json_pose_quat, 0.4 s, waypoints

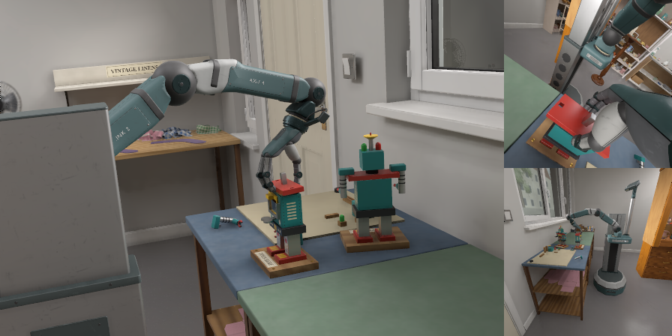R 132 -520 202, -15 -6 -99, 3 100 -6, 48, tips 14 15 124, 24 77 125, 6 78 125. Base. Camera -1168 -76 557, 94 -26 -22, -29 -95 -8
{"arm": {"position": [0.132, -0.520, 0.202], "rotation": [0.074, -0.017, -0.997, 0.031], "gripper": 0.048, "thumb": [0.014, 0.015, 0.124], "index": [0.024, 0.077, 0.125], "middle": [0.006, 0.078, 0.125]}, "base": [0.000, 0.000, 0.000]}

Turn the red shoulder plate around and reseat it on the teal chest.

{"arm": {"position": [0.136, -0.519, 0.200], "rotation": [0.074, -0.012, -0.997, 0.032], "gripper": 0.034, "thumb": [0.015, 0.031, 0.121], "index": [0.023, 0.069, 0.124], "middle": [0.007, 0.069, 0.124]}}
